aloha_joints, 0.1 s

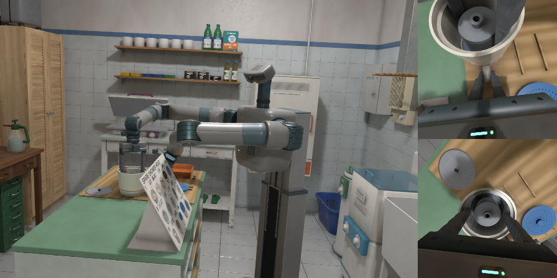R joints 95 52 -100 103 -89 84 131, 603 -320 116, 0 0 -100, -98 -18 0, 100. L joints 92 -15 -114 92 -120 62 -90, 524 -271 27, 40 -24 -88, -52 -85 0, 20. Torso joints 731. Base. Camera 1065 1411 640, -45 -87 -18, -89 45 5
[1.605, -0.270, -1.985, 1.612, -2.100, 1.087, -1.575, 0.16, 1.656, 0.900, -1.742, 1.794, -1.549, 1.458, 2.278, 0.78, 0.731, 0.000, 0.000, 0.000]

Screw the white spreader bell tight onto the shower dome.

[1.602, -0.266, -1.985, 1.615, -2.107, 1.078, -1.579, 0.34, 1.657, 0.899, -1.741, 1.793, -1.546, 1.459, 2.277, 0.73, 0.731, 0.000, 0.000, 0.000]
